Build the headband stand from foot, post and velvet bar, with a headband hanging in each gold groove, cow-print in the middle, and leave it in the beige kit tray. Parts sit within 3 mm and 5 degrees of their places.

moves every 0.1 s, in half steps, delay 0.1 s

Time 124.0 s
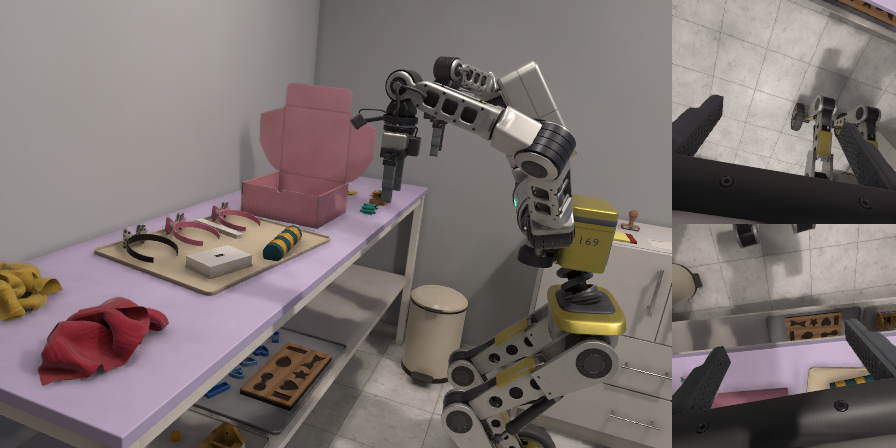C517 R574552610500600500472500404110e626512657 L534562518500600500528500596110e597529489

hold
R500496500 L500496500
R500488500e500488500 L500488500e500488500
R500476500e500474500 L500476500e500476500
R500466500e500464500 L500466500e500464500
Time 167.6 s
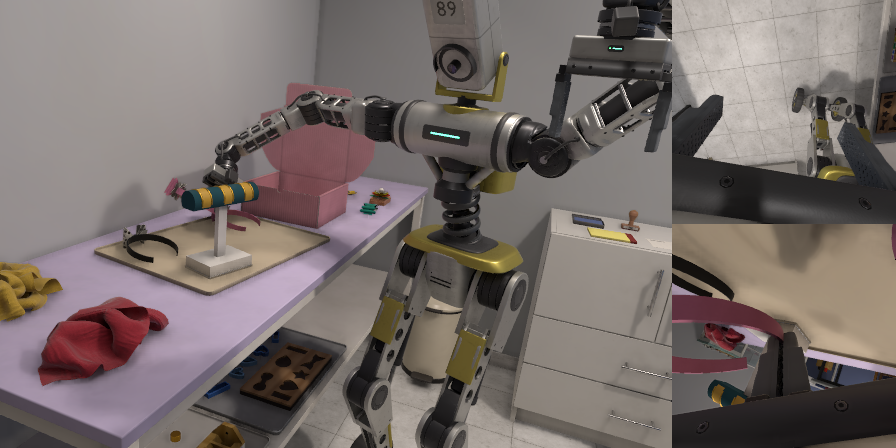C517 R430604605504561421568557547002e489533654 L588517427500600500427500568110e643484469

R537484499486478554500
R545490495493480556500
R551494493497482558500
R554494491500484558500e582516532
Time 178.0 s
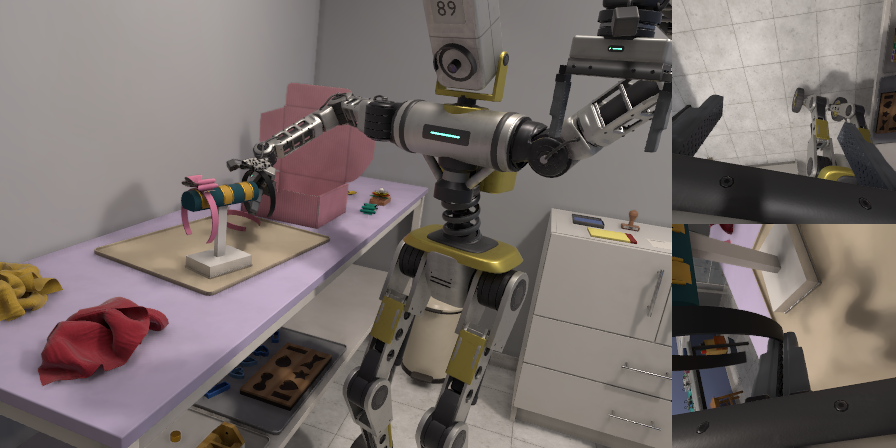C517 R454599588496557418450570551002e511533665 L588517426500600500427500568110e643484469

R494498487499496511500
hold
hold
hold
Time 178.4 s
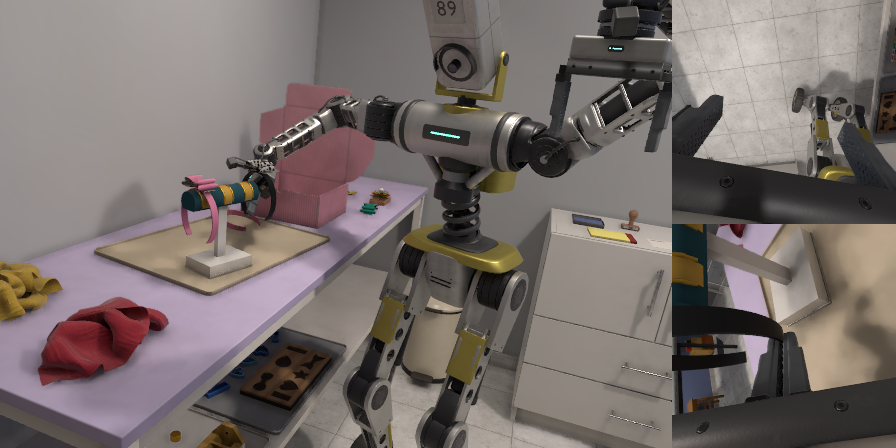C517 R453598584493555417441565548002e510534665 L588517426500600500427500568110e643484469

R491500489503502500500
R477502475506504501500
R461500454e448500480
R449500441e432508469
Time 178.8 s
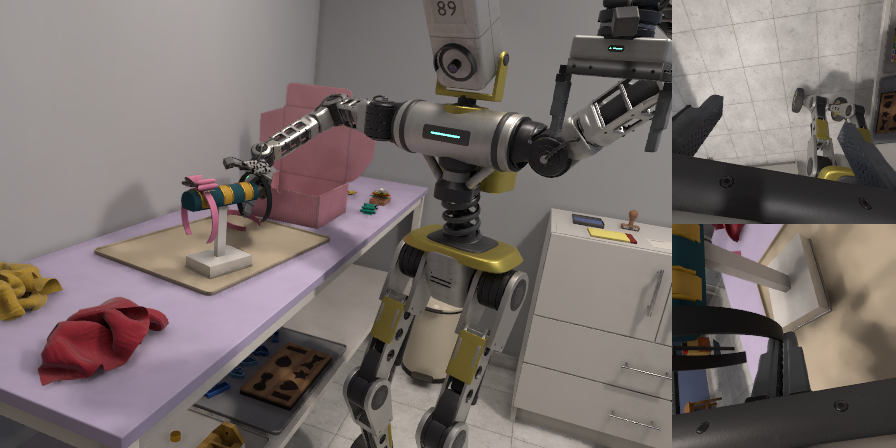C517 R449598579492557419442564551002e504534663 L588517426500600500427500568110e643484469

R442500433e426510461
R442502433
R449502438
R461506447
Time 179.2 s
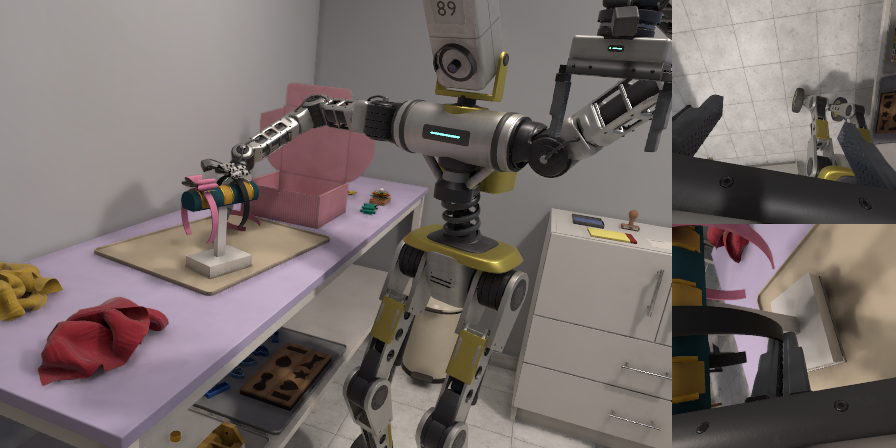C517 R437599564492557419442564551002e488535653 L588517426500600500427500568110e643484469

R481512466
R499516486
R508516494
R506512495
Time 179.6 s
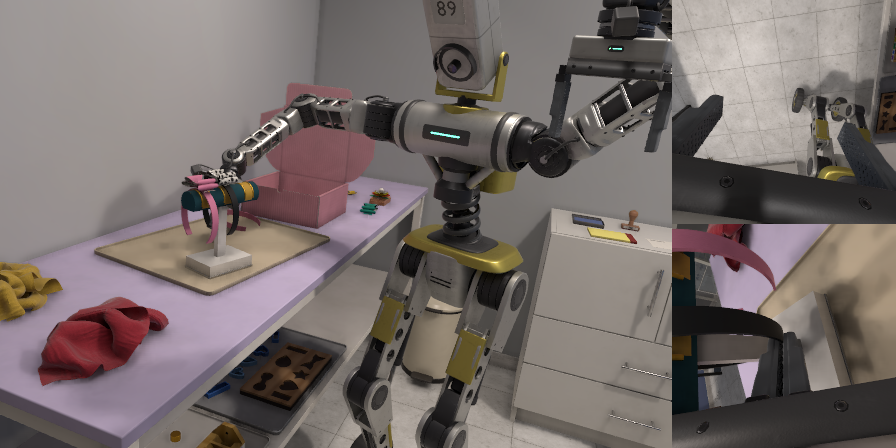C517 R435602559491557419442564551002e484535649 L588517427500600500427500568110e643484469

R505508496
R502502499500500500517
hold
hold
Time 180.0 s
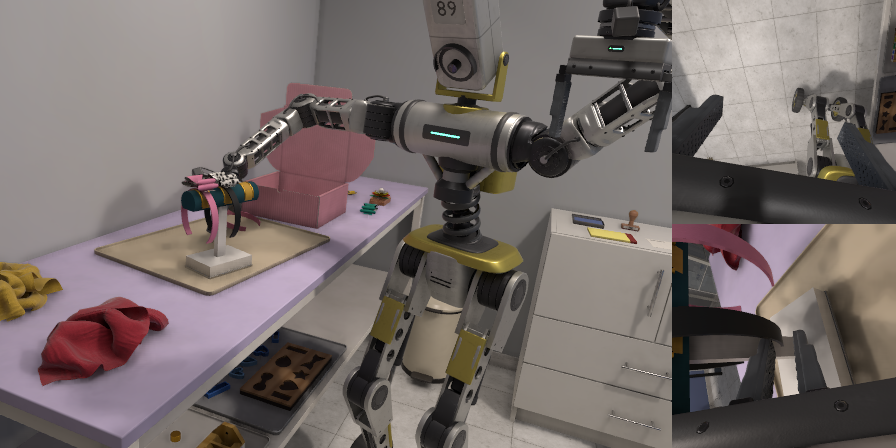C517 R435603559491557418442564551019e483535649 L588517426500600500427500568110e643484469

hold
hold
hold
hold
R501500502
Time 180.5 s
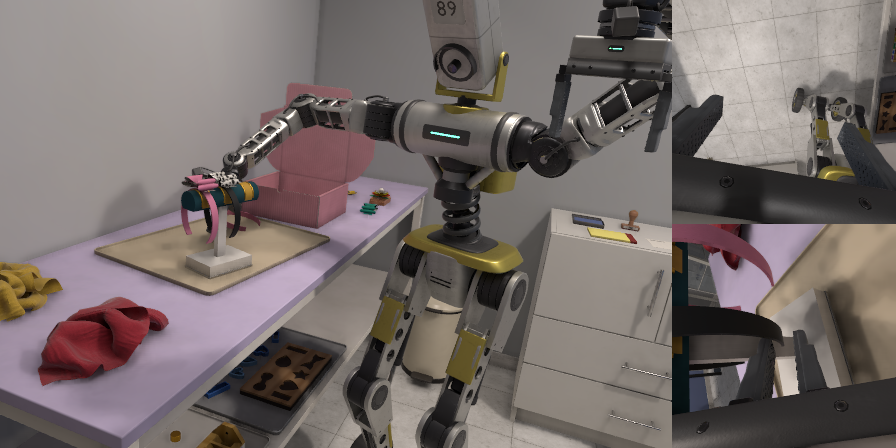C517 R435603559491557419442564551019e483535649 L588517426500600500427500568110e643484469

R507496515
R513488533
R520480558
R527474580502502499500
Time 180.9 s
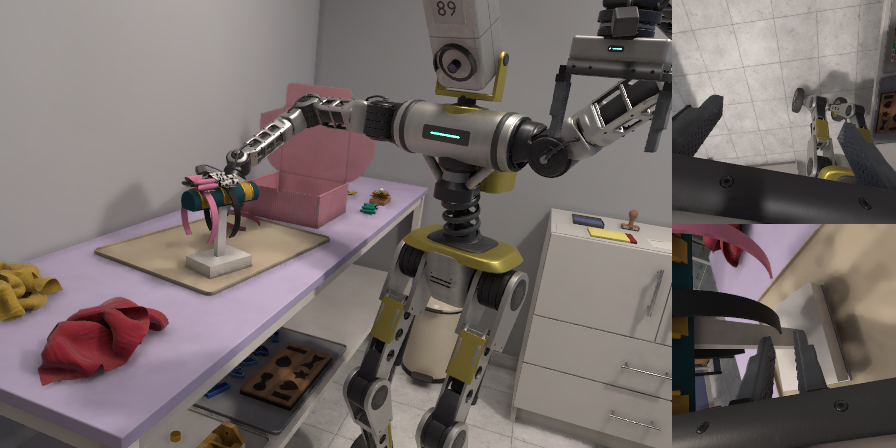C517 R437601564491557419442564551019e486535652 L588517426500600500427500568110e643484469

R530476599505512493500
R527482609510522487500e587482546
R519496605514534479500e576470532
R509508595516544475500e552452518
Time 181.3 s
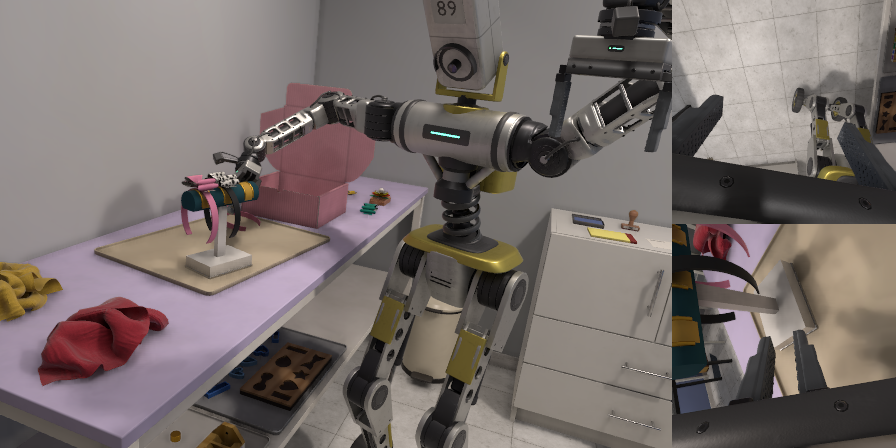C517 R443597589484564425457564564019e507530664 L588517427500600500427500568110e643484469

R505514588519548472500e533440507
R508516585519548472500
R510522581519548472500
R511524575522550473500
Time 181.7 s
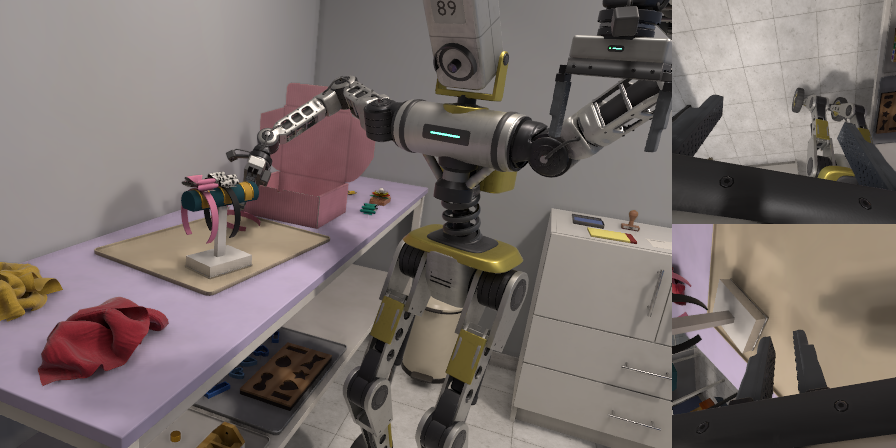C517 R445600607474578443497558581019e513517664 L588517427500600500427500568110e643484469

R512526570523550474500
R514528566523548474500
R513526569523548474500
R516526569522550473500
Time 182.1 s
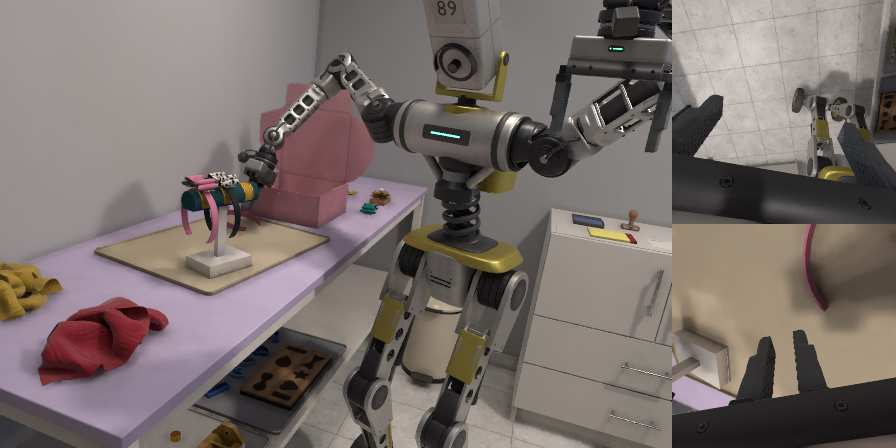C517 R447606623474591468538540583019e506501657 L588517426500600500427500568110e643484469

R517524573522550473500
R517522573521548475500
R516518569520544477500
R515514562517538479500
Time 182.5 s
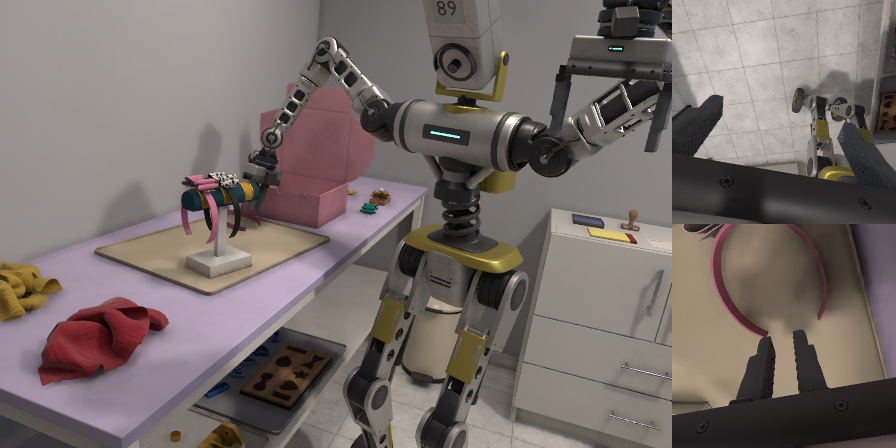C517 R450610636483598488568520570019e498495648 L588517426500600500427500568110e643484469

R512510547512528483500
R508506529507520489500
R504504515505510496500
hold
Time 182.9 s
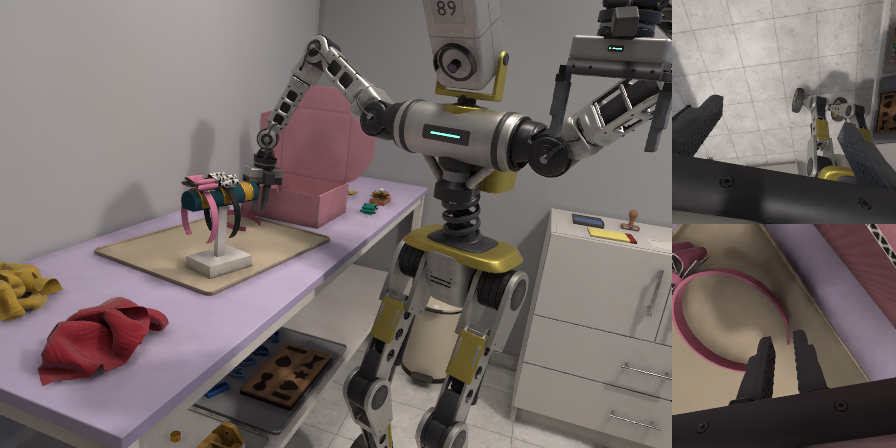C517 R452612645492600499582507556019e491494643 L588517427500600500427500568110e643484469

hold
hold
R500514500
R498530501
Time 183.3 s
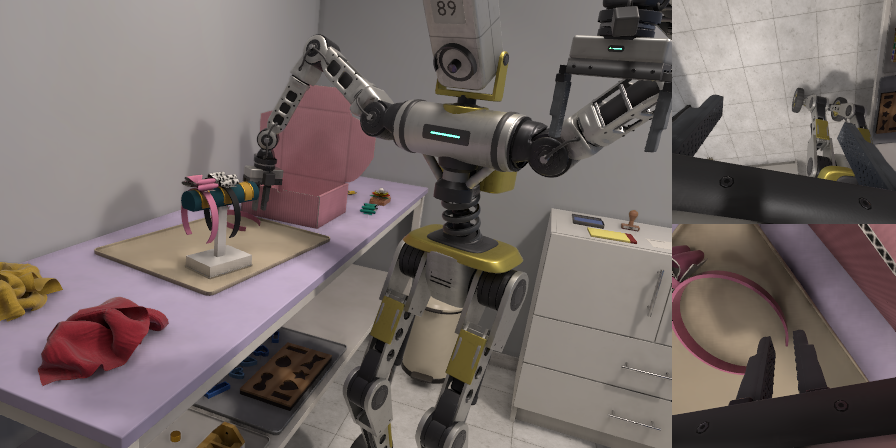C517 R452613645492600499582507557019e491495643 L588517426500600500427500568110e643484469

R498542501
R498542501
R498532501
R500520500
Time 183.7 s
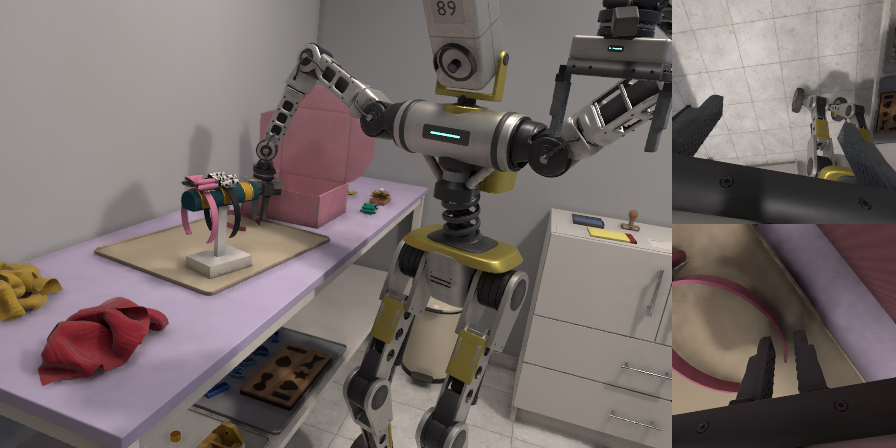C517 R452622645492600499582507557019e487501643 L588517427500600500427500568110e643484469

hold
hold
hold
R500500500499500498481
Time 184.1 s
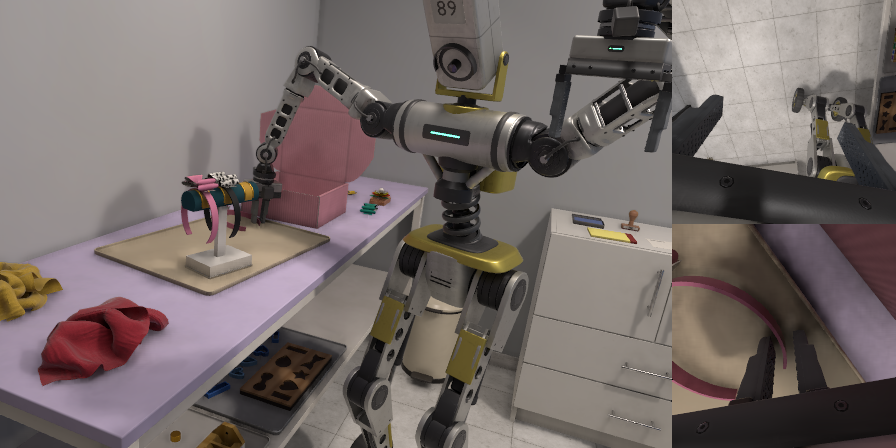C517 R452623645492600499582507557019e486502643 L588517426500600500427500568110e643484469

hold
R500500500500500500500
hold
hold
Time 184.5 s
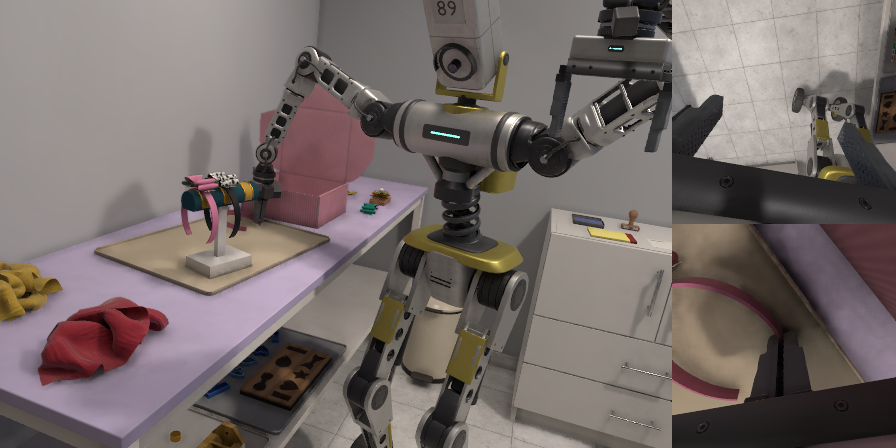C517 R452623645492600499582507557003e486502643 L588517426500600500427500568110e643484469

hold
R499482498
R498462494500498503500
R495442478498488517500
R493432459494476531500
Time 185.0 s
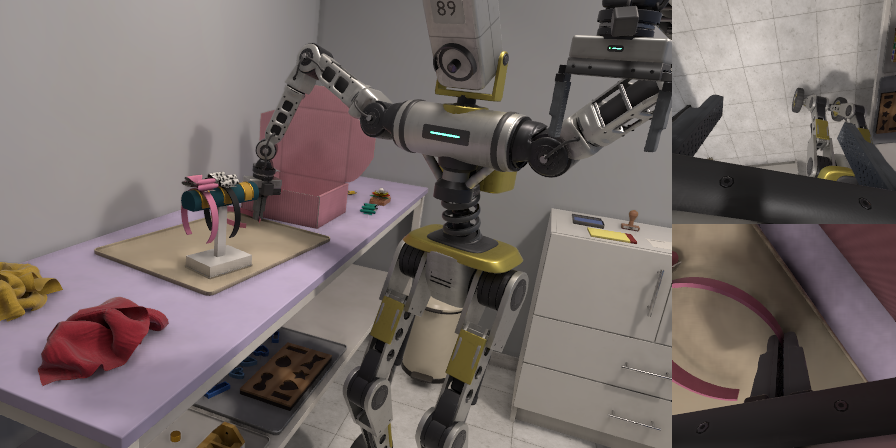C517 R452619645491600499582508557003e488499643 L588517427500600500427500568110e643484469

R493430442492468542500
R492434435492464547500
R494444431491464550500
R497456431491464550500e543494519
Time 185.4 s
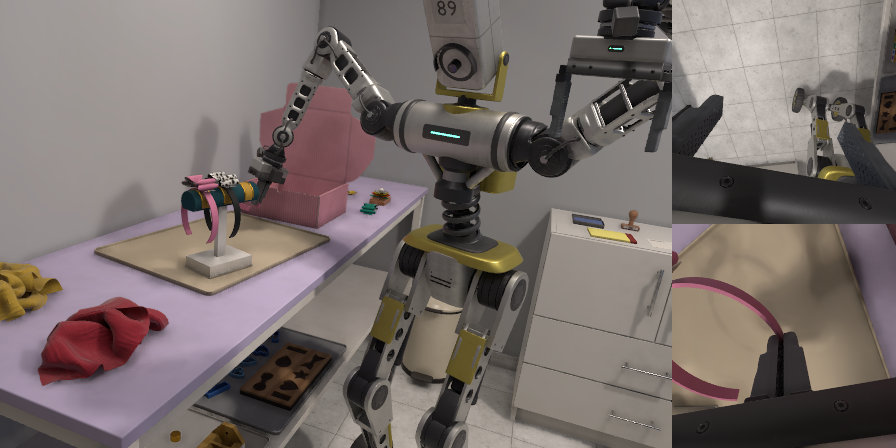C517 R450602632461591487557535574003e504487645 L588517426500600500427500568110e643484469

R502470432491464550500e525510519
R505478432492462552500e510526525
R507486431492464552500e496542531
R506490429492464552500
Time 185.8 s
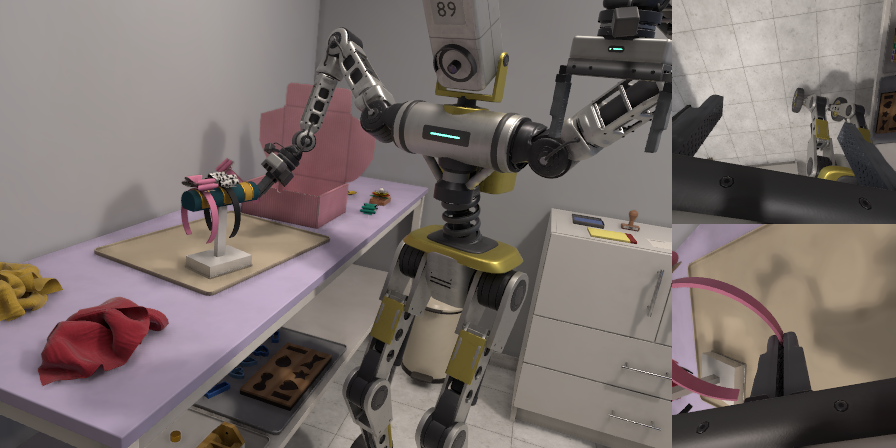C517 R451596617436569467517555582003e506491650 L588517426500600500427500568110e643484469

R501492428493462549500
R497492428493462549500
R493494427491462550500
R492496425490462549500
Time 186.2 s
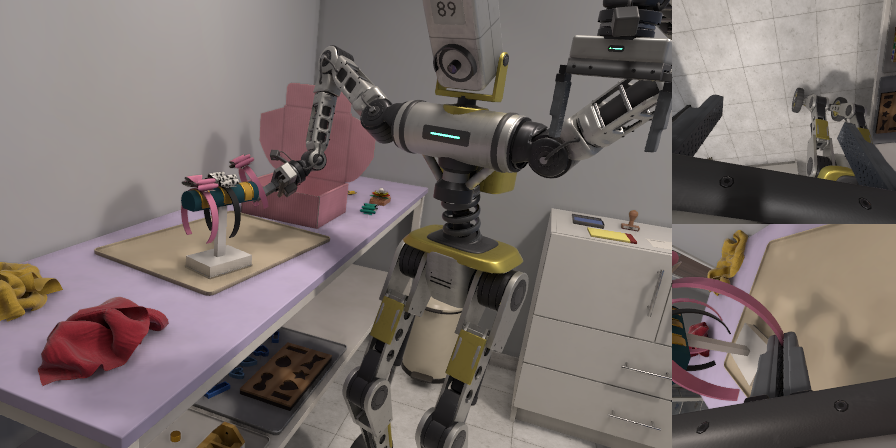C517 R452594603428544447478558578003e501502654 L588517426500600500427500568110e643484469

R491498428491464543500
R493498437494468538500
R494498454495476529500
R495498471496484518500
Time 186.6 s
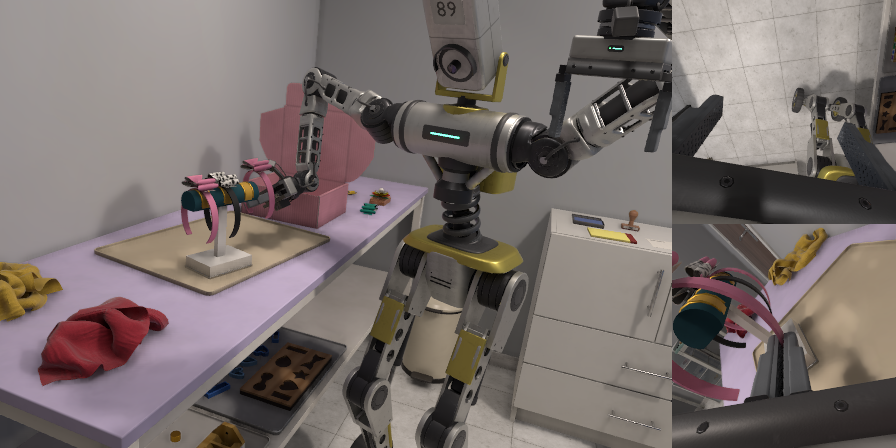C517 R451594588435516426440549563003e491517653 L588517426500600500427500568110e643484469

R497500487499492508500
R499500496
R500500500500500500500
hold
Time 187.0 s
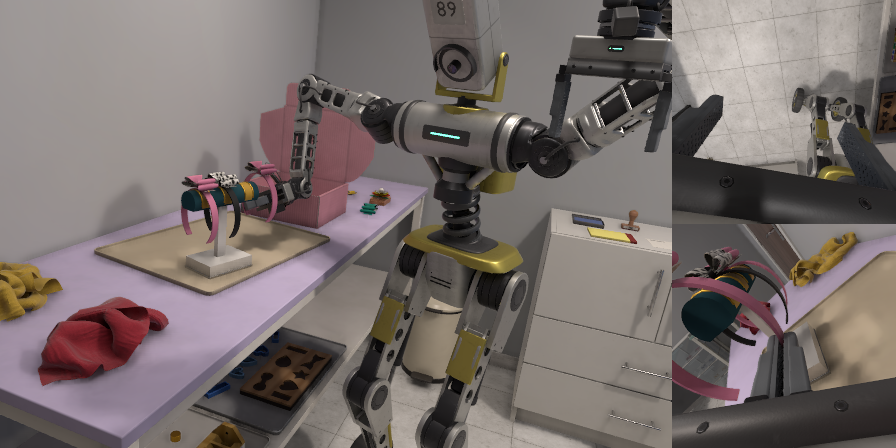C517 R450594583440509421431544557003e488521652 L588517426500600500427500568110e643484469

R499500498
R489500486499500498500
R479498470498500497500
R464498454
R455502446
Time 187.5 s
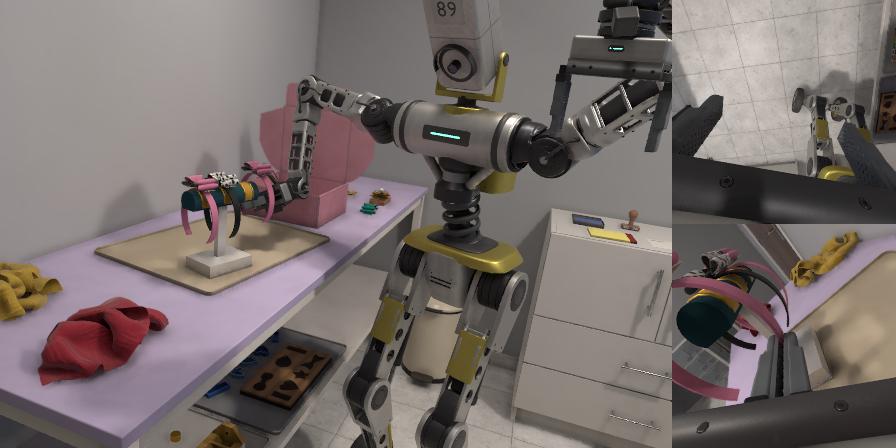C517 R447593579440509420432546557003e487523651 L588517426500600500427500568110e643484469

R467512458
R485520478
R498520491
R503516498
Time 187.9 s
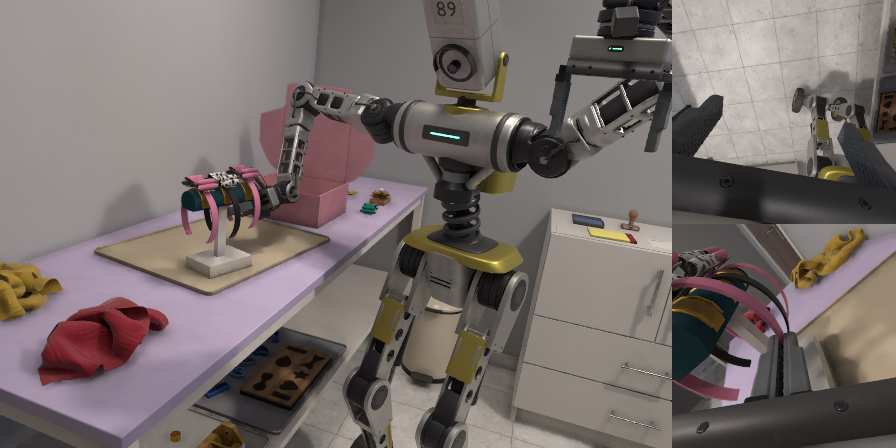C517 R441596571440509420432546557003e483528649 L588517426500600500427500568110e643484469

hold
R500504500500500500516
hold
hold
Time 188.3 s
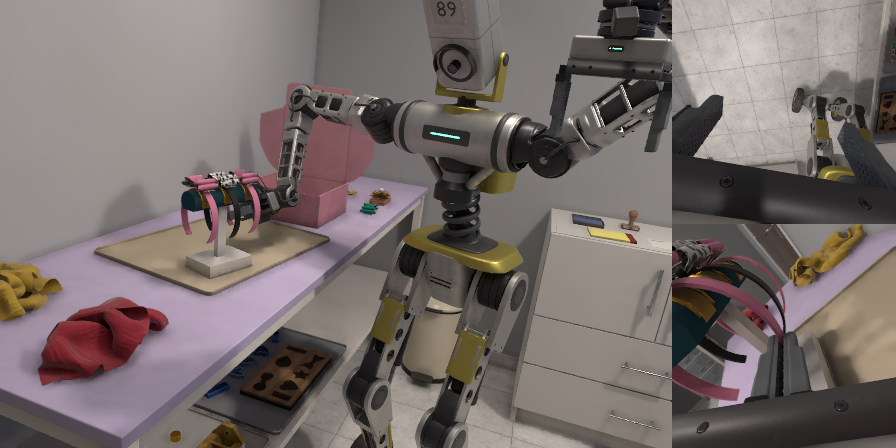C517 R441598571440509420432546557005e483529648 L588517426500600500427500568110e643484469

hold
hold
hold
hold
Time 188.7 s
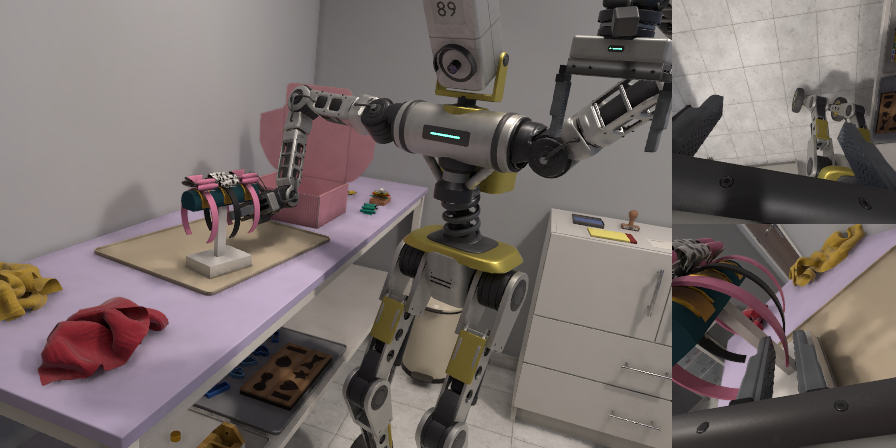C517 R441598571440509420432546557019e482529648 L588517426500600500427500568110e643484469

hold
hold
hold
hold
R508498514
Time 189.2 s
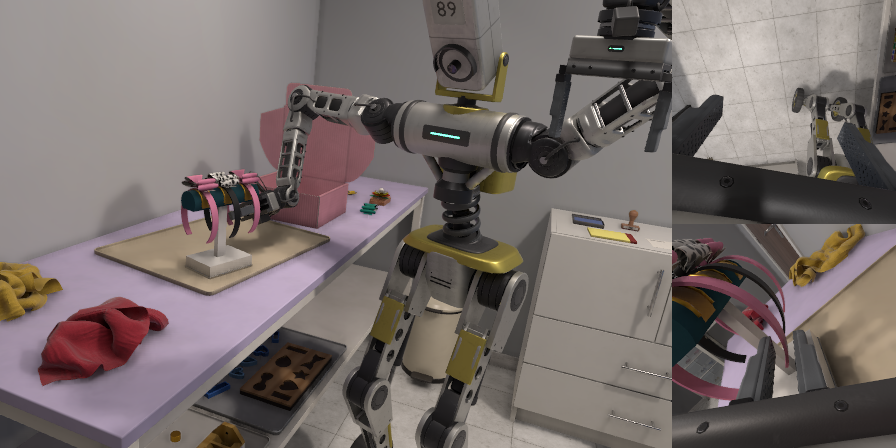C517 R441598571440509420432546557019e482529648 L588517426500600500427500568110e643484469

R518498529
R532494551
R541488565
R543476571
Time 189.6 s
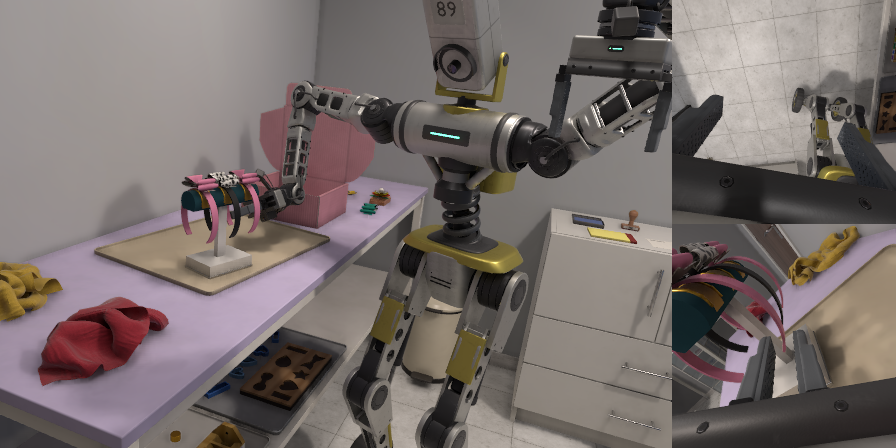C517 R446597579440510421432546557019e484526650 L588517426500600500427500568110e643484469

R539464563498498501540e535450518
R529466546497498500540
R518474529500500500540
R508488514500500500540
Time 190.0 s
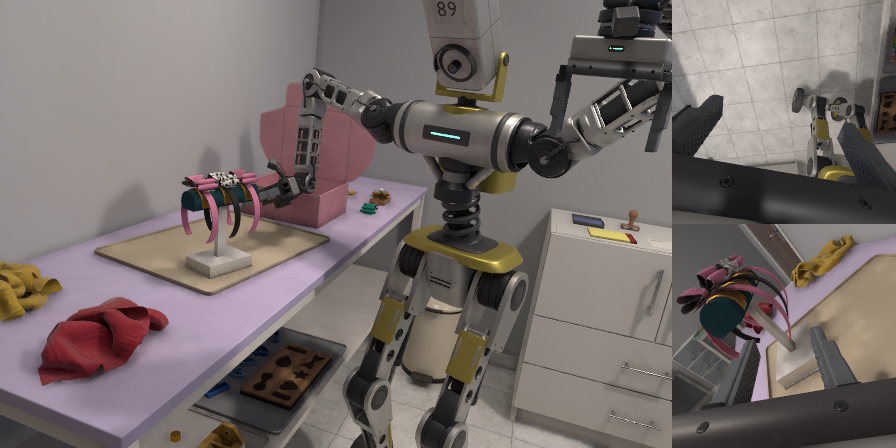C517 R454590592440509420431546556059e492515653 L588517427500600500427500568110e643484469

R502496503500500500540
R500500500500500500522
hold
hold
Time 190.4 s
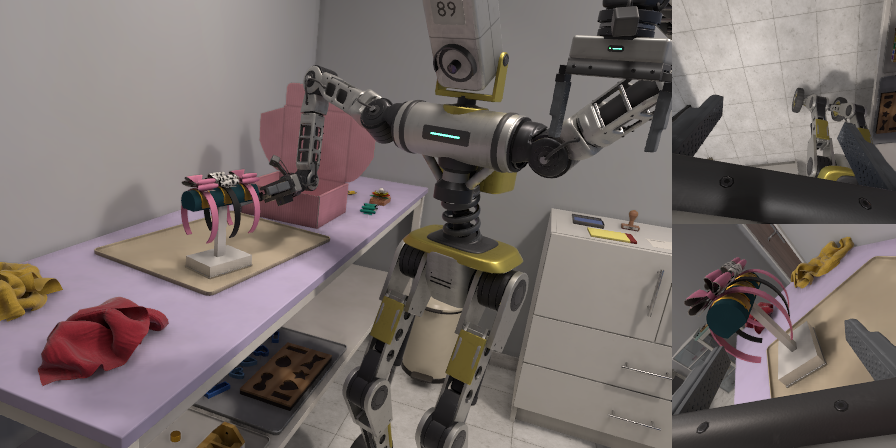C517 R454589593440509420432546556110e492514653 L588517426500600500427500568110e643484469

hold
hold
hold
hold
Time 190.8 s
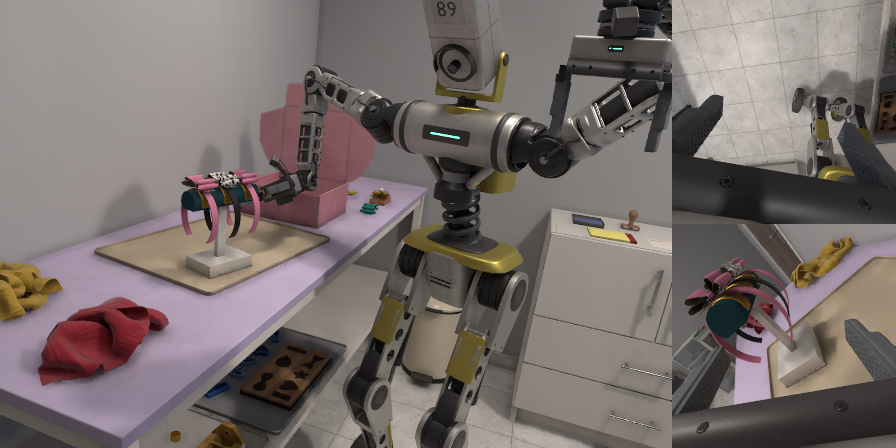C517 R454589593440509420431546556110e492514653 L588517426500600500427500568110e643484469

hold
hold
hold
hold
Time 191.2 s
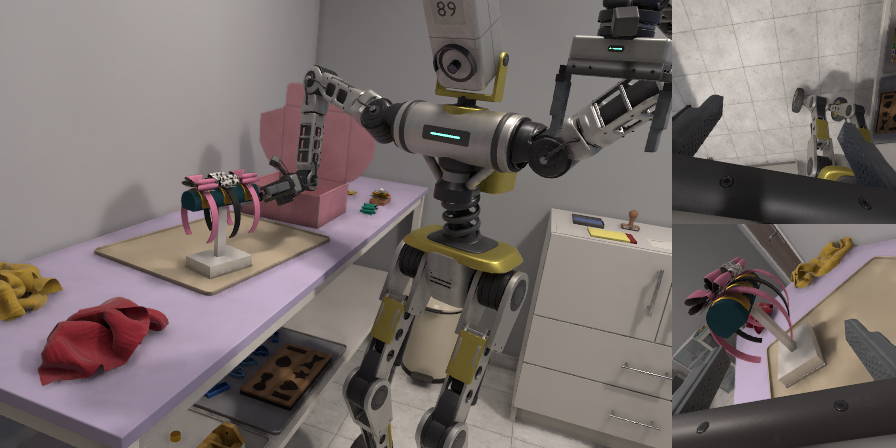C517 R454589593440509420431546556110e492514653 L588517426500600500427500568110e643484469

done
